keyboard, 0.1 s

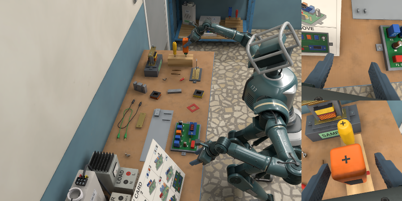R 134 1170 1887, -70 70 14, 19 0 98, 75. L 90 1224 895, -57 77 28, 44 0 90, 60. Base. Camera 1357, -7 67 74, 99 11 0

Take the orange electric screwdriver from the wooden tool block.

R> a5 f5 w1
